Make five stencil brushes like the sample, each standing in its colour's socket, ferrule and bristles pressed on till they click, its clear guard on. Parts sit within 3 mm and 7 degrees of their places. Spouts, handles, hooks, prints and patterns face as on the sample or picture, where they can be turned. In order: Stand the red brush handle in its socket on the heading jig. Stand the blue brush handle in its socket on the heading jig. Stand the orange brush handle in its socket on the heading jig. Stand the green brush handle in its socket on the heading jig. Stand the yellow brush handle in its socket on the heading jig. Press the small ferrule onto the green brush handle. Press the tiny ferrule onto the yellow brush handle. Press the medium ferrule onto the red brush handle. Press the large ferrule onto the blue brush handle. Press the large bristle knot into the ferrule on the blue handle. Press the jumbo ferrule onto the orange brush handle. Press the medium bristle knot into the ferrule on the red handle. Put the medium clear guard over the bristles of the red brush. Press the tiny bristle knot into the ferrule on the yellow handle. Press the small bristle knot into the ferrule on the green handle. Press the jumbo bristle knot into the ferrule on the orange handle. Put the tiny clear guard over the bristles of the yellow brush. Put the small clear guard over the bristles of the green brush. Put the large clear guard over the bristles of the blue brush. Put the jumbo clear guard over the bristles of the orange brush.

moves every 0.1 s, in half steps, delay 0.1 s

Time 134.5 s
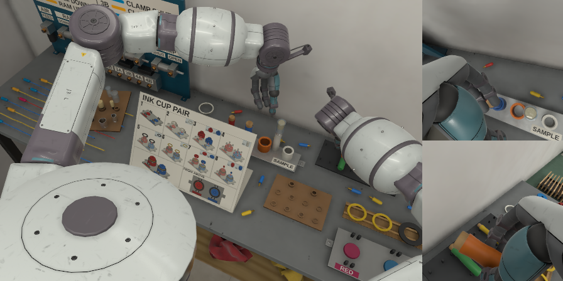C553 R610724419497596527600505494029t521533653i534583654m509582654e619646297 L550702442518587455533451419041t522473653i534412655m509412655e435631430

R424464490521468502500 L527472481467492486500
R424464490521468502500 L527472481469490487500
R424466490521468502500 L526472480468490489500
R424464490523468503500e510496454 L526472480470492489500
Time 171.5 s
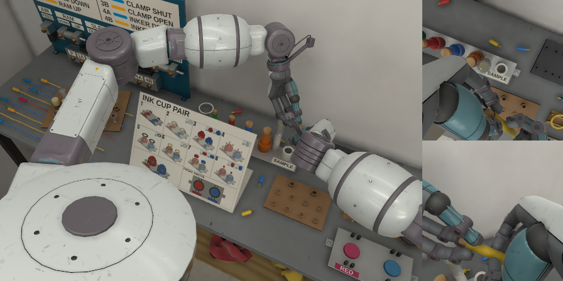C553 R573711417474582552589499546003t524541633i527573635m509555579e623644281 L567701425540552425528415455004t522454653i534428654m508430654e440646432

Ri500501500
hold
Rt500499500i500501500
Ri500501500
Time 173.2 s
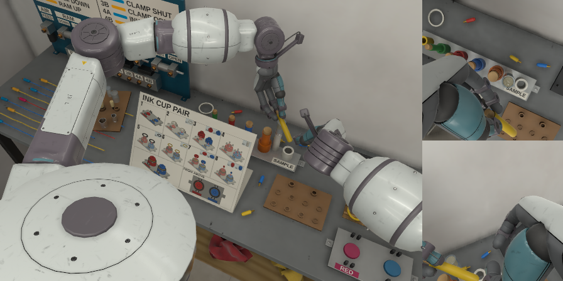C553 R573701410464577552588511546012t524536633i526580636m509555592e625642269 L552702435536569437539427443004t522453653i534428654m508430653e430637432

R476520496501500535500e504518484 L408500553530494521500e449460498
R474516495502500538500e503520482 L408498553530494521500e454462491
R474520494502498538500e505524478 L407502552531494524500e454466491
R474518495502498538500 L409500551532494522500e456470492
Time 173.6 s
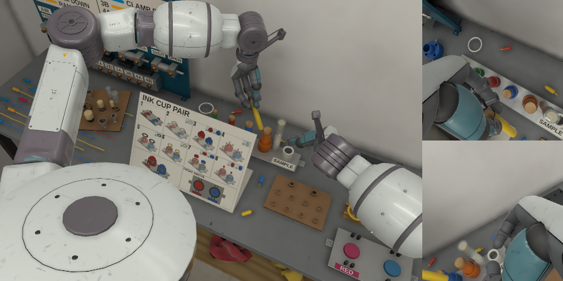C553 R567704409445565552582533546012t524536633i526580636m509555592e626646265 L532703447527585455551447432004t522454653i534428654m508430653e419630431

R474518495502498538500 L411500552530494521500e458470491
R472520495502500538500 L408504553529492523500e458476491
R472520495502500538500 L408502553529492523500e464478492
R472522495502498538500 L409504551530492521500e464482492
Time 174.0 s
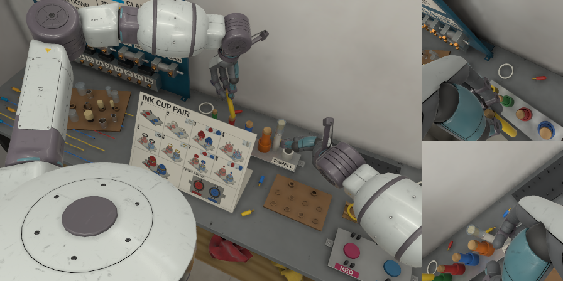C553 R560708408429547552570553547012t524536633i526580636m509555592e626651262 L512703458516596475561471426004t522454653i534428654m508430653e410625429

R472520495502498538500 L414502550530494521500e464484492
R472522495502498538500 L422510545526494520500e470492494
R471518497502500538500 L434516539523496516500e478494495
R472522495502500538500 L451536529518496514500
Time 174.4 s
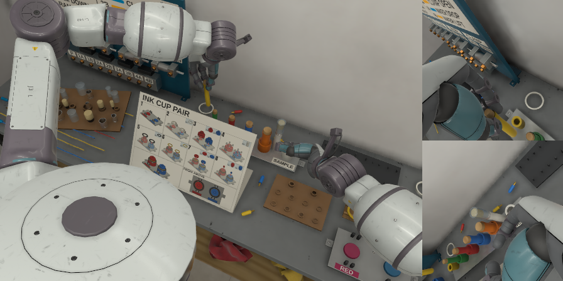C553 R553711407419526552553570548012t524536633i526580636m509555593e627657261 L495705469504600494566493425004t522454653i534428654m508430653e403623428

R470522494502498538500 L468554519511498509500
R471522497502498538500 L485570509507498505500
R470524498502500538500 L495576502e511532511
R469522496502500538500 L500568500e516524509
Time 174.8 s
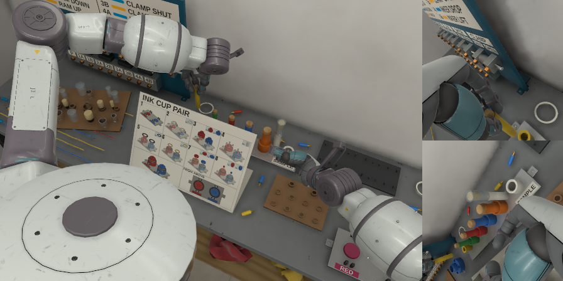C553 R547714406415503552533581549012t524536633i526580636m509555593e627666260 L491718471500600500568500426004t522454653i534428654m508430653e403628430

R467522495502498538500 L500550500
R470522494501498533500 L500530500
R472518495502500531500
R478512495503500525500
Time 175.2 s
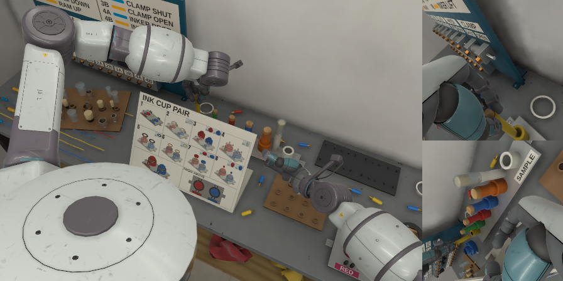C553 R541717405416482551512586550012t524536633i526580636m509555593e625681259 L491725472500600500568500426004t522454653i534428654m508430653e405631431

R484510496501500518500
R492506499500500511500
hold
hold
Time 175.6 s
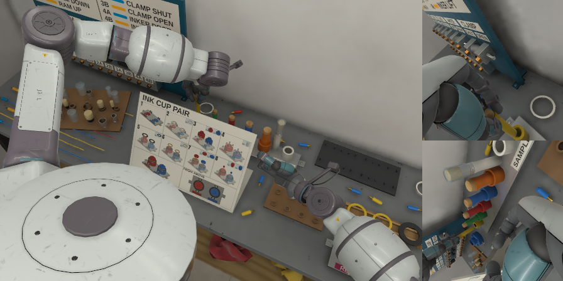C553 R539718405418474551504587550012t524536633i526580636m509555593e623689258 L491725471500600500568500426004t522454653i534428654m508430653e405631431

hold
L503508499504500502500
L506516500506500500500
L506522500506500500500
L504522502504500500500
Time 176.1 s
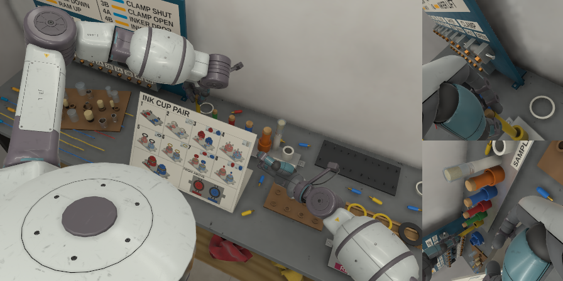C553 R539718405418474551504587550012t524536633i526580636m509555593e623689258 L492727472499600503568503426004t522454653i534428654m508430653e406632431

L502526501i498511496m500505498
L500528500502500501500
L500532500e507510503
L500534500e512508503
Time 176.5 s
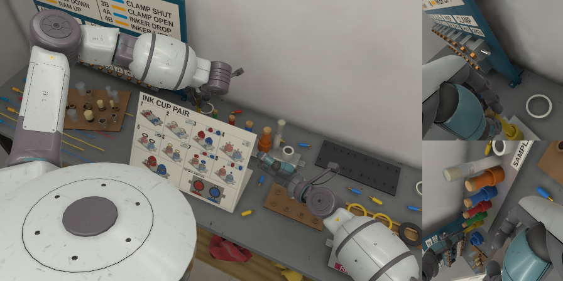C553 R538718405418474551504587550012t524536633i526580636m509555593e623689258 L492733472499600505568504426004t521453653i534428654m509430653e408635432

L500530500
L500524500
L500514500
hold
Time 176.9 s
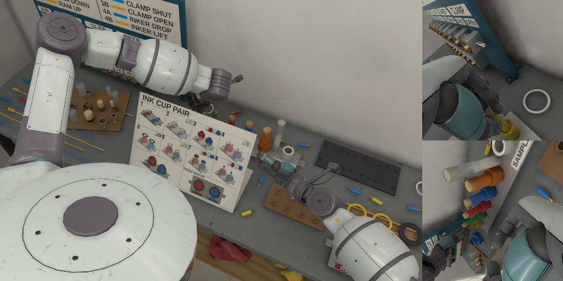C553 R539718405418474551504587550012t524536633i526580636m509555593e623689258 L492738472499600505568504426004t521453652i534428654m509430653e409637432

hold
hold
Lt501488496i498509497m500504498
Lt500496499i499503499m500501500
Lt500501500i500499500m500499500
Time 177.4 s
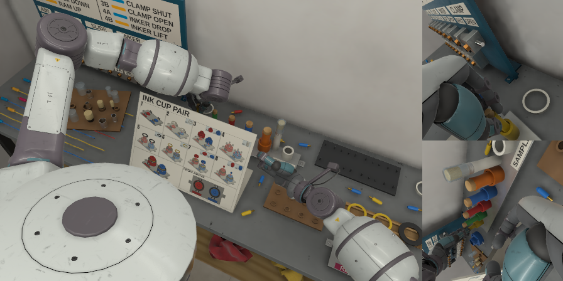C553 R539718404418474551504587550012t524536633i526580636m509555593e623689258 L492738472499600505568504426006t521455653i534427654m508429653e409637432

hold
Li500499500m500499500
Lt500501500i500499500m500498500
Lt500503500i500497500m500496500
Lt500508500i499493500m500492501
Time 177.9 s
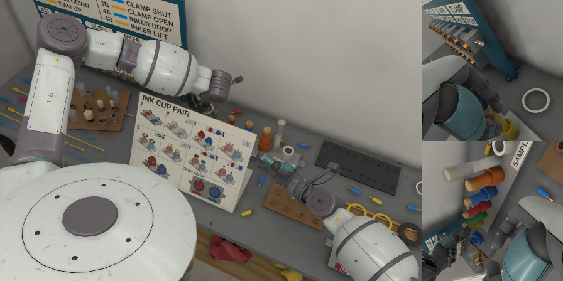C553 R539718405418474551504587550012t524536633i526580636m509555593e623689258 L492739472499600505568504426009t521456653i535425655m508428653e409637432

Lt500508500i499493500m500491501
Li499496500m500495501
hold
Li500501500
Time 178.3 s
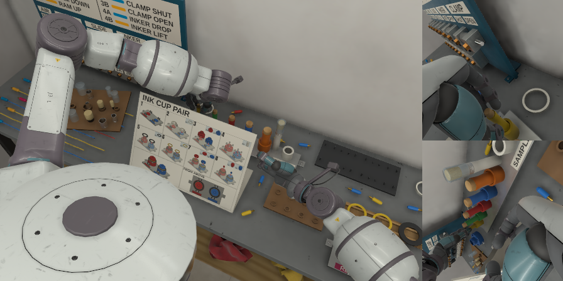C553 R539718405418474551504587550012t524536633i526580636m509555593e623689258 L492739472499600505568504426025t521464653i533419655m508419655e409637432

L500498500
L500486500
L500470500
L500448500
L500432500e484468491
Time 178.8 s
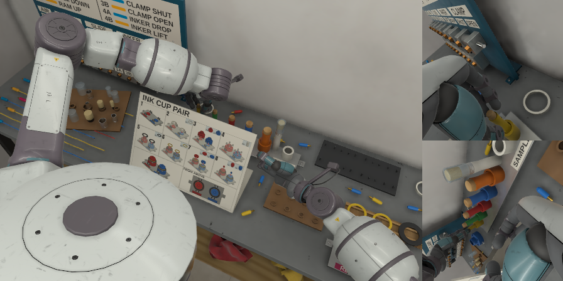C553 R539718405418474551504587550012t524536633i526580636m509555593e623689258 L492735472499600505568504426025t521464653i534419655m508419655e408635432

L500424500e485462489
L500428500e489462489
L500444500
L500462500
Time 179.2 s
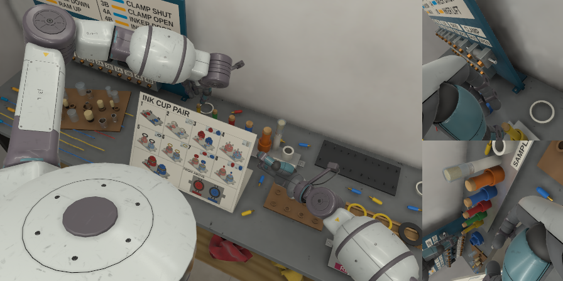C553 R539718405418474551504587550012t524536633i526580636m509555593e623689258 L492720472499600505568504426025t521464653i534419655m508419655e405628430

L500484500
hold
hold
hold
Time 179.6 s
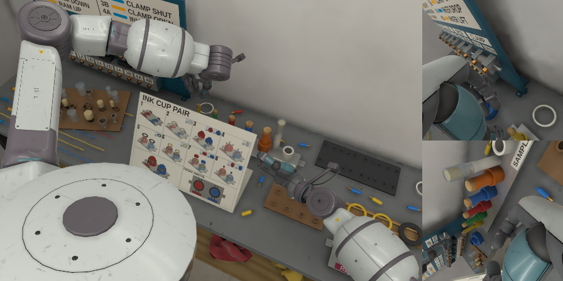C553 R539718405418474551504587550012t524536633i526580636m509555593e623689258 L492717472499600505568504426025t521464653i534419655m508419655e405627429

Le497510503
Le489526506
Le487544510
Le485552511
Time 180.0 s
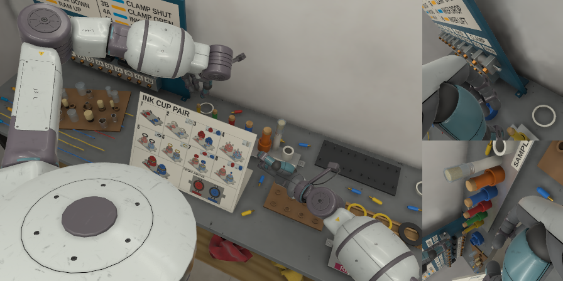C553 R539718404418474551504587550012t524536633i526580636m509555593e623689258 L492717472499600505568504426025t521464653i534419655m508419655e403632431

Re500500500 Le484552508
Le486548507
hold
hold
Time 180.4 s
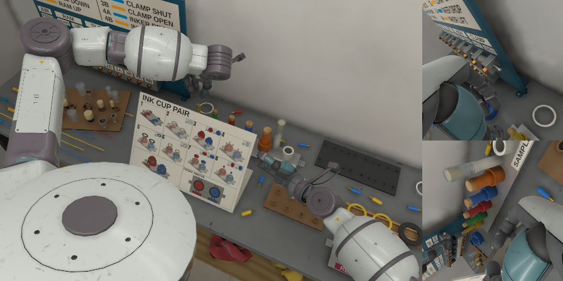C553 R539718405418474551504587550012t524536633i526580636m509555593e623689258 L492717472499600505568504426025t521464653i534419655m508419655e400641432

L500500500
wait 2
L485494500500502500500
L470488500500506500500
L445480501498510499500
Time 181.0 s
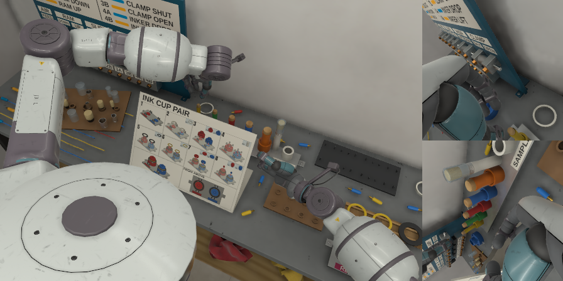C553 R539718405418474551504587550012t524536633i526580636m509555593e623689258 L489716472499600505566504425025t521464653i534419655m508419655e397640431

L426474501498514499500
L405474504498516499500
L393480503498518499500
L388488503497520501500e374514454
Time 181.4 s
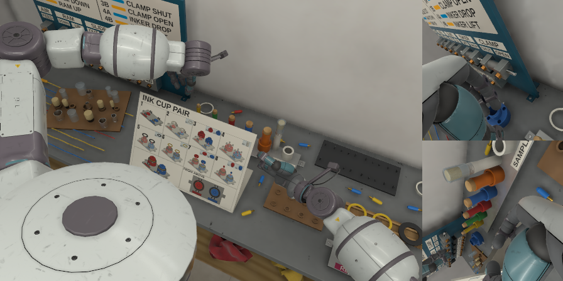C553 R539718405418474551504587550012t524536633i526580636m509555593e623689258 L471711472500600504557503418025t521464653i534419655m508419655e375641425

L388496503497520501500e379518443
L388504503497520501500e381526437
L388512503498520499500e383536431
L389516501500520500500e388542425
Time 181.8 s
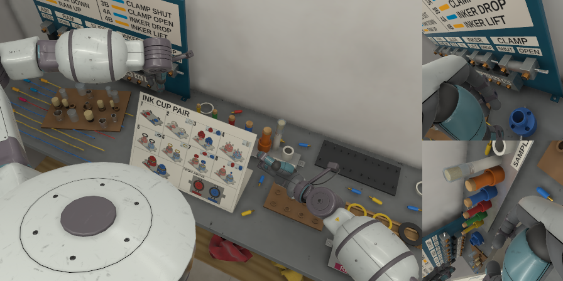C553 R539718405418474551504587550012t524536633i526580636m509555593e623689258 L451711472500600502546502411025t521464653i534420655m508419655e350647413

L389520501500518500500e396542422
L391530502497518501500
L394538503497518501500
L401550504498518499500
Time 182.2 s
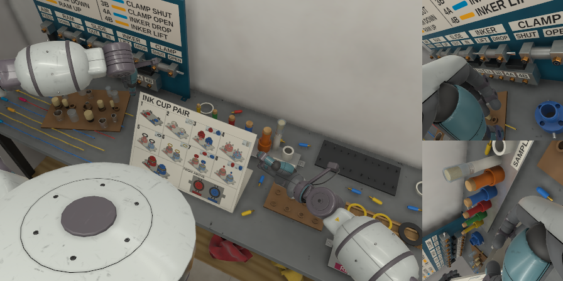C553 R539718405418474551504587550012t524536633i526580636m509555593e623688258 L425717473500600500532500405025t521464653i534419655m508419655e330656396

L408560502500516500500
L419572501500514500500
L435582501500512500500
L456584501500508500500
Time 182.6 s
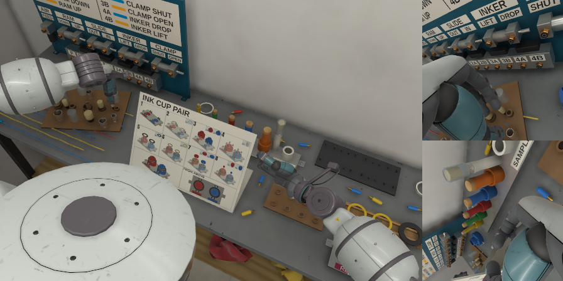C553 R539718405418474551504587550012t524536633i526580636m509555593e623689258 L410729473500600500522500402025t521464653i534419655m508419655e319663382

L475578503500504500500e493512486
L490560502e503510499
L497540501
L503518499
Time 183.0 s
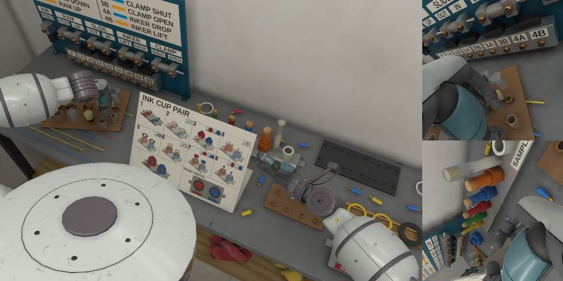C553 R539718405418474551504587550012t524536633i526580636m509555593e623689258 L405744473500600500519500402025t521464653i534419655m508419655e318665381

hold
L500500500
hold
hold
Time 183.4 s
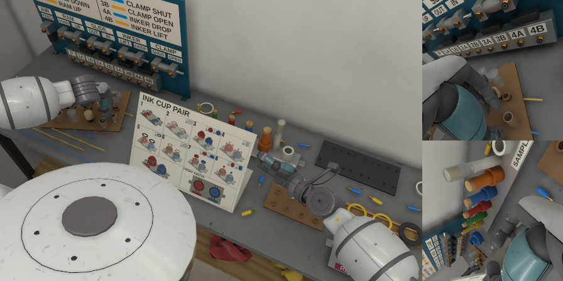C553 R539718405418474551504587550012t524536633i526580636m509555593e623689258 L405745473500600500519500402025t521464653i534419655m508419655e318665381

hold
L510504506
L519508512
L521516513
L513522510
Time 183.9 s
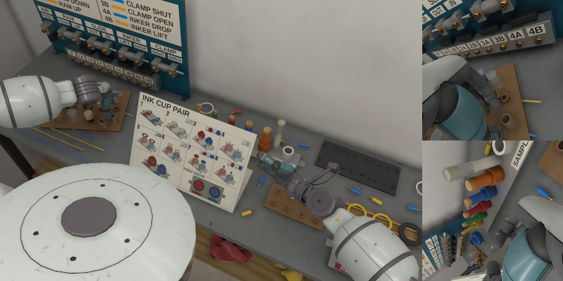C553 R539718405418474551504587550012t524536633i526580636m509555593e623689258 L408747475500600500519500402025t521464653i534419655m508419655e321664385

L507528505
L502532501
L500532500
L500528500
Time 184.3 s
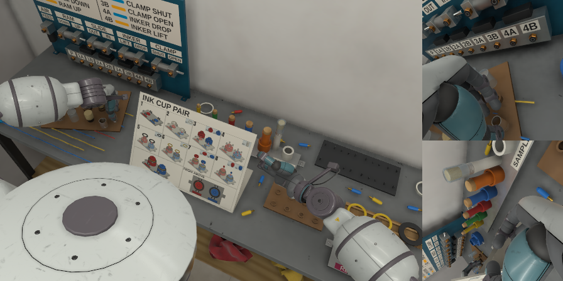C553 R539718405418474551504587550012t524536633i526580636m509555593e623689258 L409753475500600500519500402025t521464653i534419655m508419655e323663387

L501516498
L501506498
hold
hold
